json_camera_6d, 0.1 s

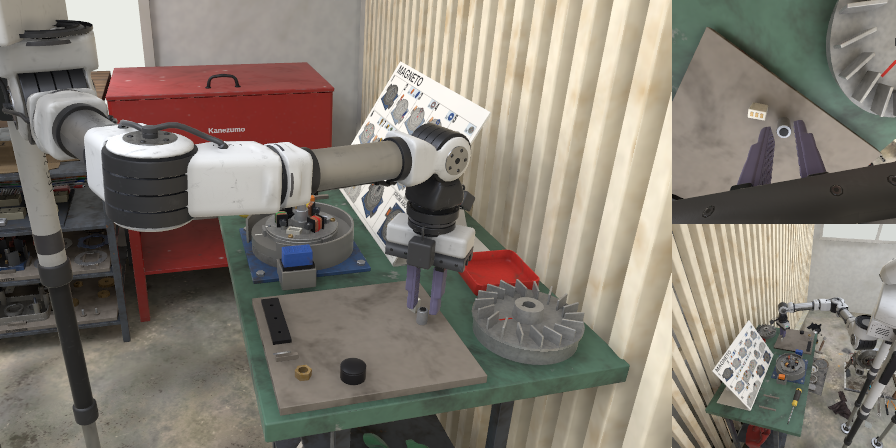R 126 111 904, -2 90 43, 89 21 -40, 23. Base. Camera 519, 2 -90 -43
{"arm": {"position": [0.126, 0.111, 0.904], "rotation": [0.447, -0.372, 0.813, 0.894, 0.208, -0.396], "gripper": 0.023}, "base": [0.000, 0.000, 0.000]}

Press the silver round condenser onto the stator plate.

{"arm": {"position": [0.126, 0.119, 0.907], "rotation": [0.448, -0.372, 0.813, 0.894, 0.209, -0.396], "gripper": 0.023}, "base": [0.000, 0.000, 0.000]}
